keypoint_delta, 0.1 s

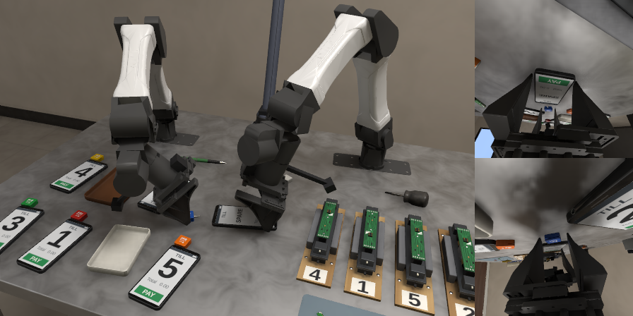R -115 536 665, 65 75 11, -16 0 99, 46. L 69 536 659, -34 94 4, -12 0 -99, 75. Camera 549, 0 51 86, 100 0 0

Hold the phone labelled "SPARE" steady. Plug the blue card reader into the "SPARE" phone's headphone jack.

R500500500496500523504500475 L501500500498500500498500500
